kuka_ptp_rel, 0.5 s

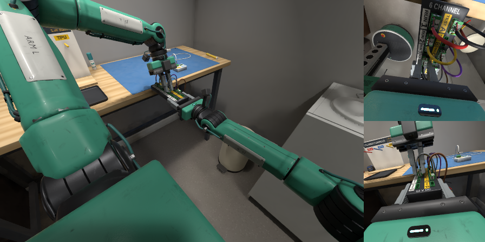R joints 77 -22 -93 68 -108 -4 6, 440 498 865, -1 100 2, 100 1 0, 70. L joints 4 126 -21 100 -33 73 -100, 429 544 895, 1 -37 -93, 100 1 0, 14. Torso joints 412. Camera 107 68 1211, 48 58 -66, 77 -64 0

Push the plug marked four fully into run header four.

R: PTP_REL {A1 -0.01, A2 -0.08, A3 0.38, A4 0.06, A5 0.06, A6 0.38, A7 -0.20}
R: GRIP(59.9)
L: PTP_REL {A1 0.15, A2 -0.44, A3 -0.38, A4 0.35, A5 -0.25, A6 -0.63, A7 -0.03}
L: GRIP(0.0)
